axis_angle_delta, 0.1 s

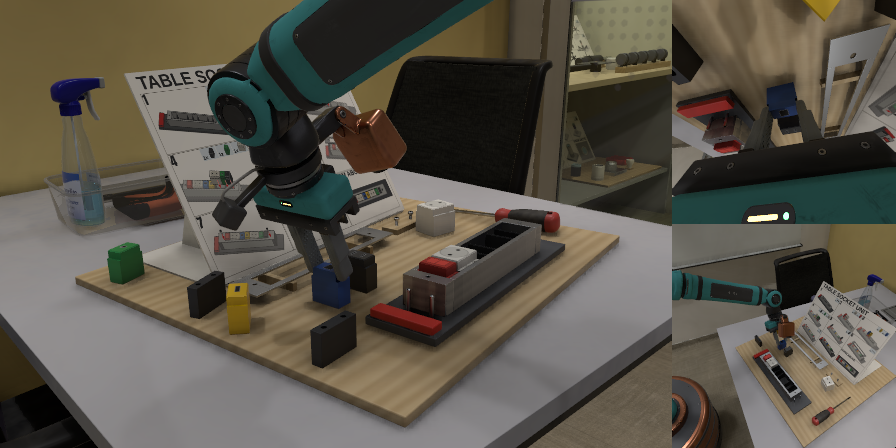R 725 186 62, 19 -34 -92, 87 50 0, 34. Camera 61 414 335, 90 -32 -30, -35 -94 -3

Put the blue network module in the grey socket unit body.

position: 0.1 0.0 1.6; gripper: 0.0
